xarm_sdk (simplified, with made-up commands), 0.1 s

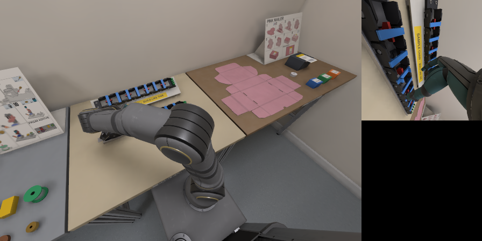R 443 127 930, 0 -70 -72, 100 0 0, 46, tips 13 -1 105, 13 79 106, 6 36 62. Base. Head -27 52. Camera 7 125 1375, 55 -29 -78, -46 -89 0
arm.set_servo_cartesian([443.4, 126.5, 930.1, -179.8, 44.1, 90.0])
arm.set_gripper_position(489)
arm.move_thumb(12.9, -1.1, 104.9)
arm.move_index(12.7, 79.2, 105.6)
arm.move_middle(5.6, 36.4, 62.2)
base.move(0.0, 0.0, 0.0)
head.move(-27.3, 51.7)

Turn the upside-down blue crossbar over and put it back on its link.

arm.set_servo_cartesian([444.2, 131.5, 928.4, -180.0, 44.6, 90.2])
arm.set_gripper_position(497)
arm.move_thumb(12.9, -1.7, 104.9)
arm.move_index(12.8, 79.6, 105.6)
arm.move_middle(6.0, 36.5, 62.4)
base.move(0.0, -0.1, 0.0)
